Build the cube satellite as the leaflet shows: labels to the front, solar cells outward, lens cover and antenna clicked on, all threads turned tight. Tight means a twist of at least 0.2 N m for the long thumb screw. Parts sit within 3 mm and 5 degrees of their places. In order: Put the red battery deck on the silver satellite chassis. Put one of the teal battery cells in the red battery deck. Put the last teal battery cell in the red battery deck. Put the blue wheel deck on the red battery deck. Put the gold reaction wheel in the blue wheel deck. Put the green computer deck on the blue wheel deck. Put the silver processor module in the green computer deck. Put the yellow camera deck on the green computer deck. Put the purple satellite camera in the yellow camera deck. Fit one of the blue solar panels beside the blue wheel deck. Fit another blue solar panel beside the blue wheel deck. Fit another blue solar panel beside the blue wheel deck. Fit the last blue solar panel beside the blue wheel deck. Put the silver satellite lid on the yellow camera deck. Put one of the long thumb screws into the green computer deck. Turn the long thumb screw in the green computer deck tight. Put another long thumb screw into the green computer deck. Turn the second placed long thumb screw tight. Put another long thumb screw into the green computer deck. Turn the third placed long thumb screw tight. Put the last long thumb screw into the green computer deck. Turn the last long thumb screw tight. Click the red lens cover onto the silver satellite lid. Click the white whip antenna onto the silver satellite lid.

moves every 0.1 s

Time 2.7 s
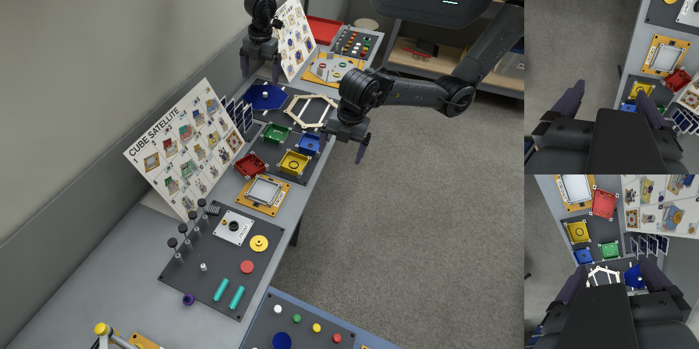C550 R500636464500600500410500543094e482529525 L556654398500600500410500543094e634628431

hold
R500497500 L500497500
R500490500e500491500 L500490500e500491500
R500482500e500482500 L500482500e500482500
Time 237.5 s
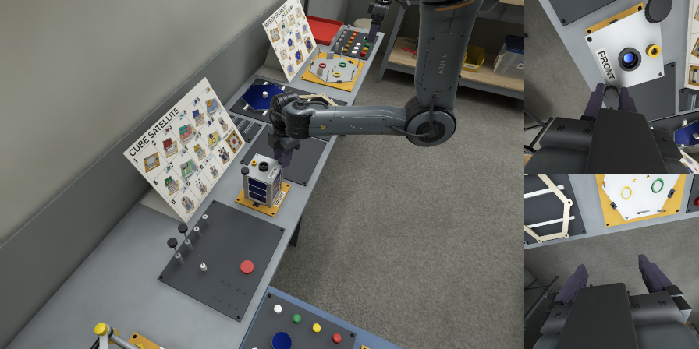C550 R617649565500600500542500591094e653516587 L517681416500600500436500577030e593608381

L499500500499450500500
L500499500500450500500
L500499500500449501500
L500500500499449501500
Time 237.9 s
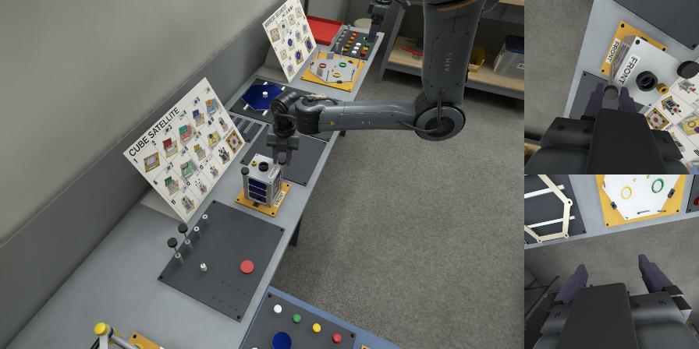C550 R617649565500600500542500591094e653516587 L517680416500600500400500509030e598607385

L499500500499450501500
L499500500500450501500
L500500500500453500500
L501500500500471500500
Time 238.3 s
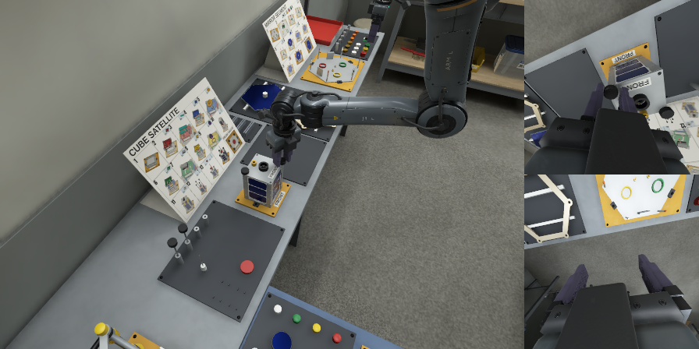C550 R617649565500600500542500591094e653516587 L517680416500600500419500441030e601607386

L500500500
L500500500500499500500
L499500500500500500470
hold
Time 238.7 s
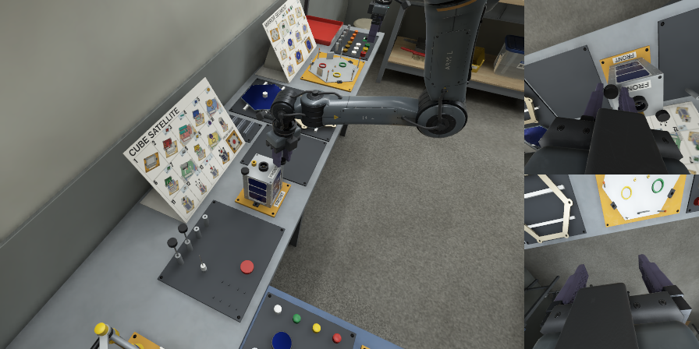C550 R617649565500600500542500591094e653516587 L517680416500600500421500438030e601606387

hold
hold
hold
hold
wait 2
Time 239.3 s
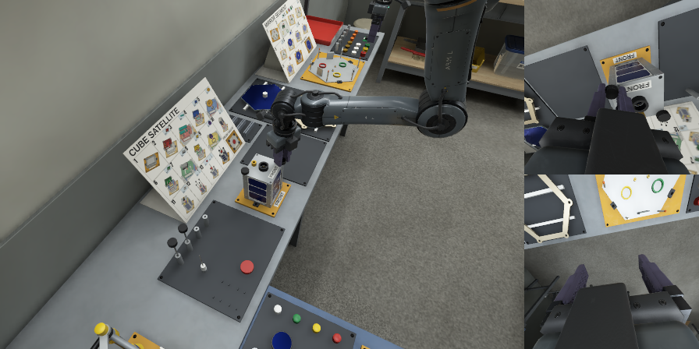C550 R617649565500600500542500591094e653516587 L517680416500600500421500439023e601606387

L499500499500522500500
L499500499500544500500
L499500499500550501500
L499500499500551501500e492501491
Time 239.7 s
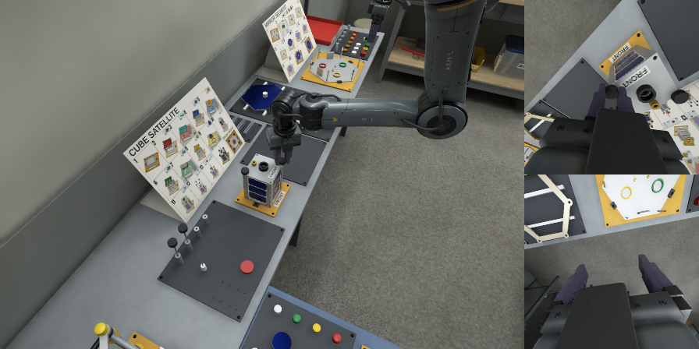C550 R617649565500600500542500591094e653516587 L517680416500600500401500486023e600607385

L499500499500551501500
L499500499499551501500
L499500499499551501500
L499500499500551500500
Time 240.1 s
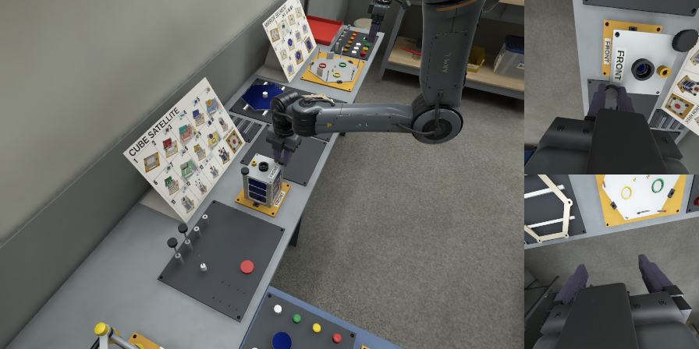C550 R617649565500600500542500591094e653516587 L518680416500600500420500560023e596607382

L498500499500551500500e484502491
L498500499500551501500
L498500500500551501500
L498500500500551501500e475501481
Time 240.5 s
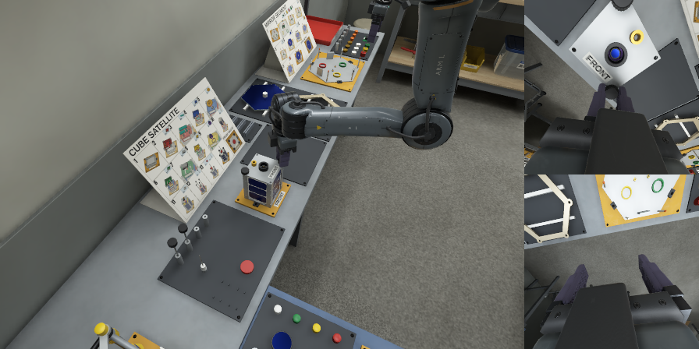C550 R617649565500600500542500591094e653516587 L518680416500600500484500599023e589608378

L498500500500551501500
L498500500500551501500
L498500500500552501500
L498500500500552500500
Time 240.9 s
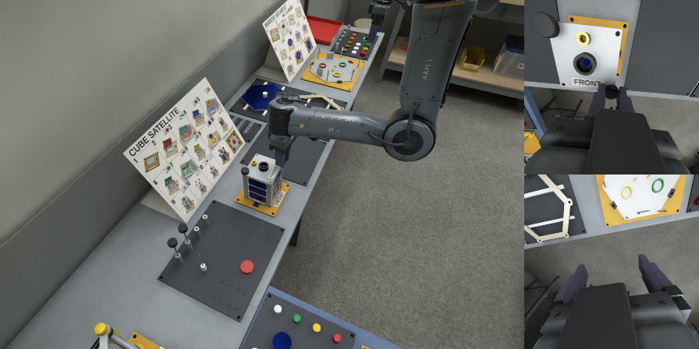C550 R617649565500600500542500591094e653516587 L518680416500600500559500581023e576607367

L498500500500551500500
L498500500500551501500
L499500500500551501500
L499500501500551500500
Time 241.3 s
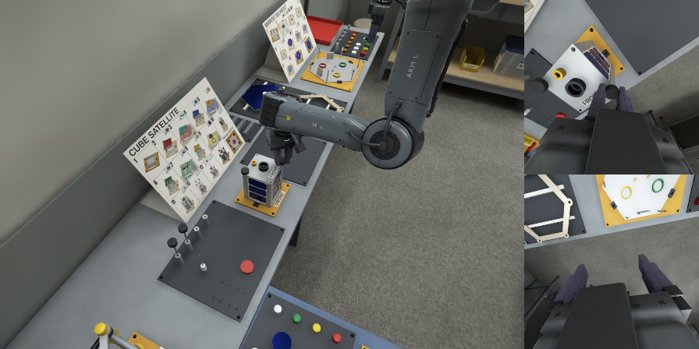C550 R617649565500600500542500591094e653516587 L517680416500600500599500516023e563601356

L499499501500551500500
L499499501500551500500
L499499500500551500500
L499499500500551500500
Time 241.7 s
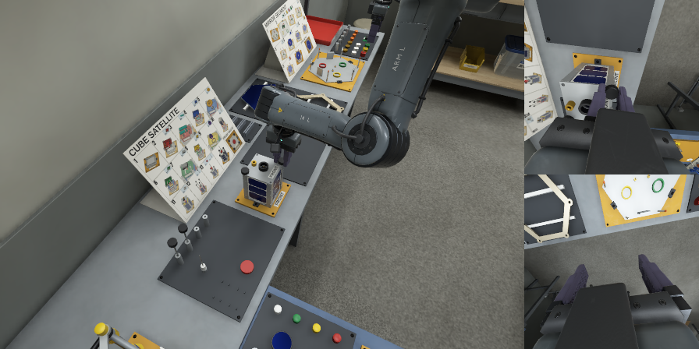C550 R617649565500600500542500591094e653516587 L517680416500600500582500442023e551595350

L499499500500551500500e483488493
L500499500500550500500
L500499500500551500500
L500499500500548500500
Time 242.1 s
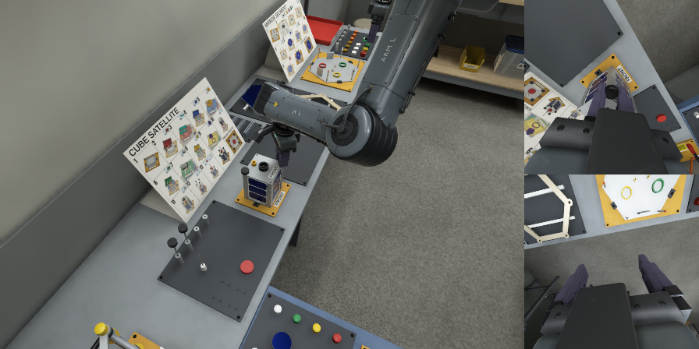C550 R617649565500600500542500591094e653516587 L517681416500600500517500401023e543590348

L500499500500529500500
L500499500500510500500
hold
hold
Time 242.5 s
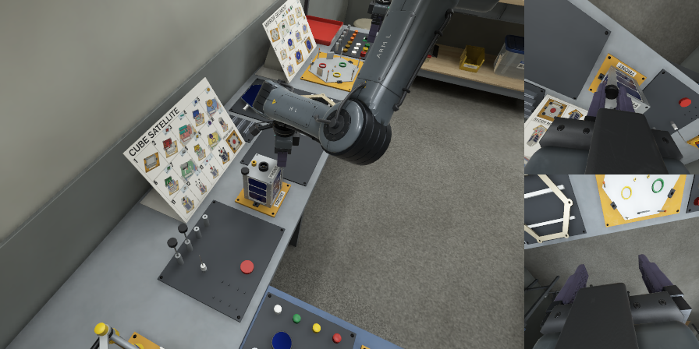C550 R617649565500600500542500591094e653516587 L517681416500600500492500400023e541588348

hold
hold
L500498499
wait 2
L500498499500520500500
L500498499500536500500
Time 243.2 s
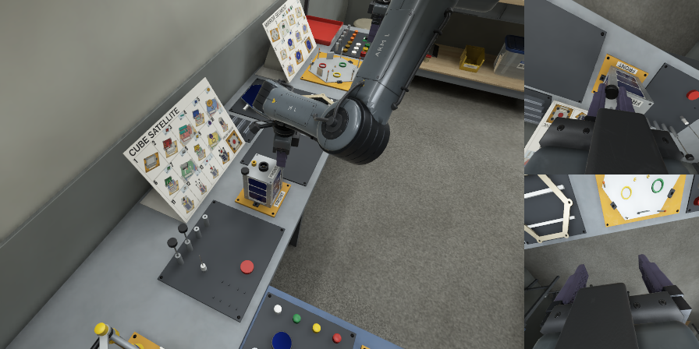C550 R617649565500600500542500591094e653516587 L517680416500600500472500404023e540587347

L500498499500526500500
L500498499500510500500
hold
hold
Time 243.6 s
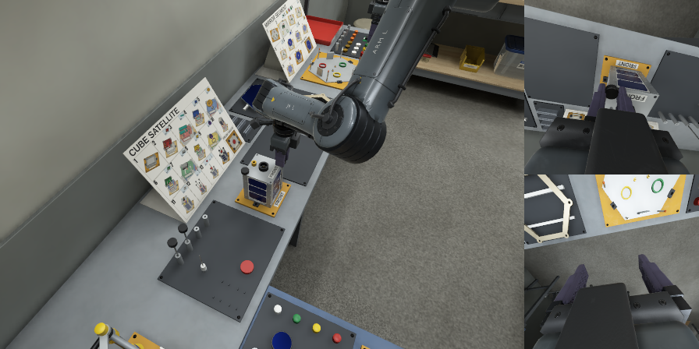C550 R617649565500600500542500591094e653516587 L517680416500600500458500409023e538586347

L500498499499518500500
L500498499499535500500
L500498499500541500500e491494499
L499499499500541500500
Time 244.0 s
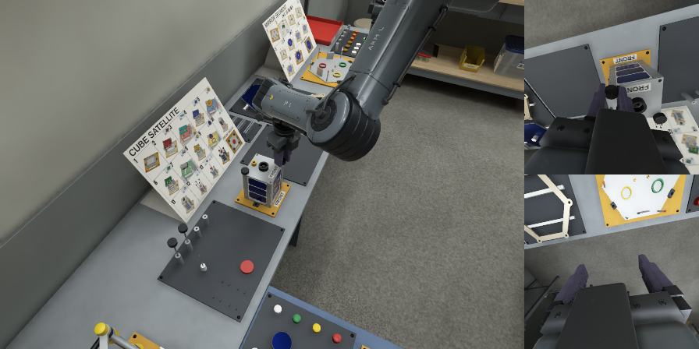C550 R617649565500600500542500591094e653516587 L517680416500600500421500439024e535584347

L499499499500541500500
L499499499500538500510
L499499499500524500506
hold
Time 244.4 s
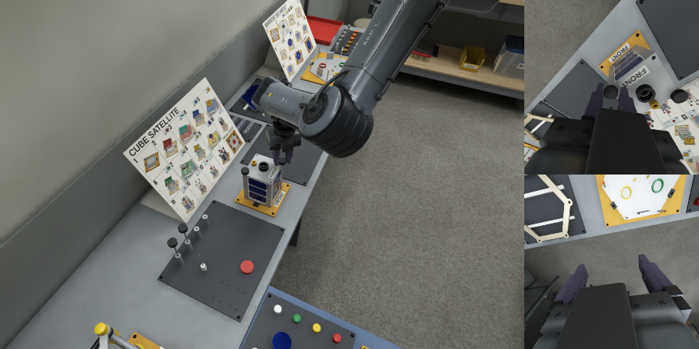C550 R617649565500600500542500591094e653516587 L517680416500600500402500479034e531582347

hold
hold
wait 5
L500501500
hold
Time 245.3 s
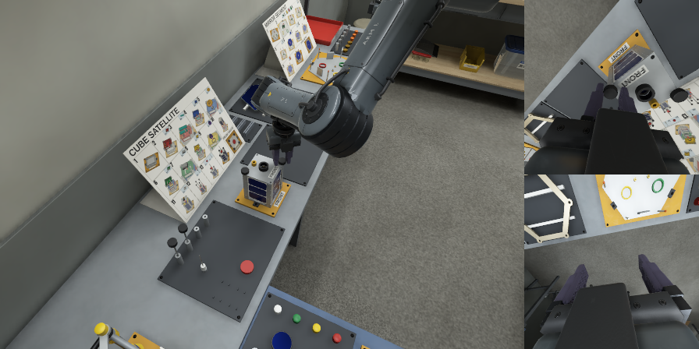C550 R617649565500600500542500591094e653516587 L517680416500600500402500479030e531582347

hold
hold
L500493500
L500486500
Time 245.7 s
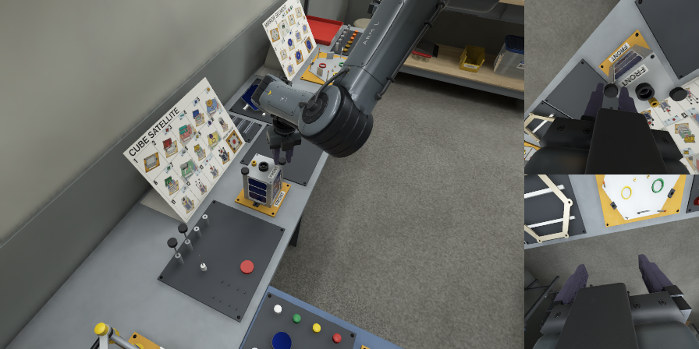C550 R617649565500600500542500591094e653516587 L517678416500600500402500479030e531581347

L500484500
L500487500
L500493500
L500498500
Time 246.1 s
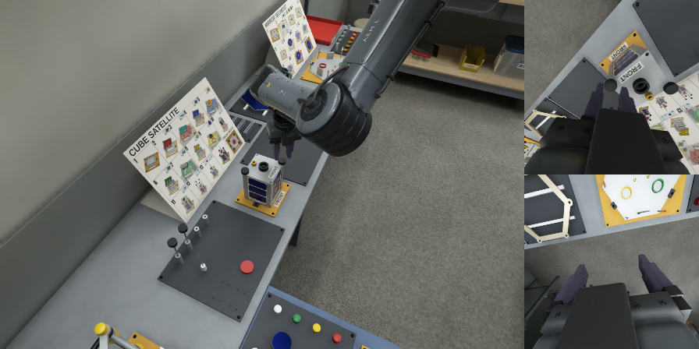C550 R617649565500600500542500591094e653516587 L517674416500600500402500479030e530580346

hold
hold
hold
B506507500
B514519499
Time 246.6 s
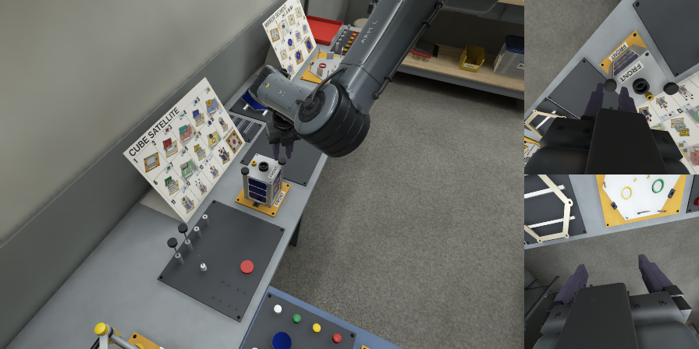C550 R615649564500600500542500591094e652516586 L516674415500600500402500479030e529580345

B519527499
B518525499
B511515499
hold
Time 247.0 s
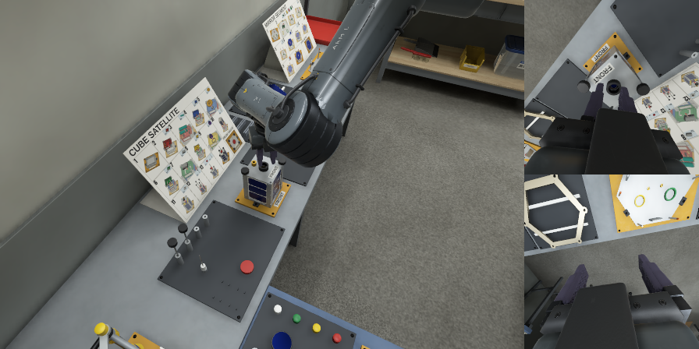C550 R605649558500600500543500590094e642516580 L504673409500600500402500479030e517580340

hold
hold
hold
hold
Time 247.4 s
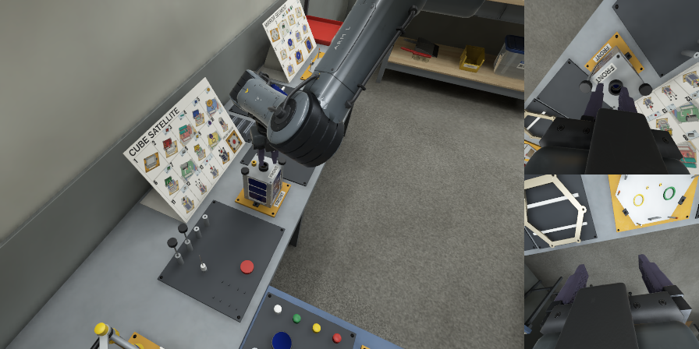C550 R606649558500600500543500590094e642516580 L506674410500600500402500479030e518580340

L498500498500499500500
L487501488500494500500
L475502477500489500503
L466503469500485500500
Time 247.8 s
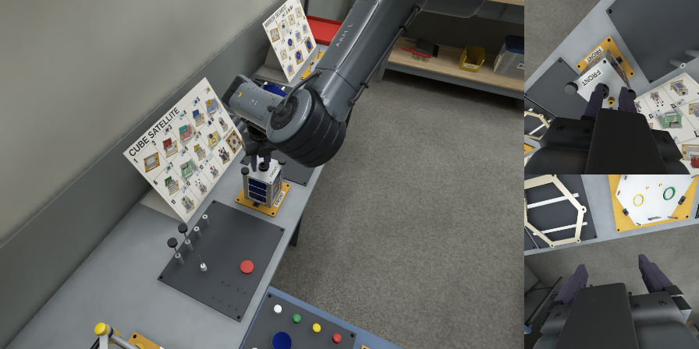C550 R606649558500600500543500590094e642516580 L498674403500600500405500468030e518577337

L462504465500483500504
L460504463500482500500
L459504463500482500500
L460504464500482500500
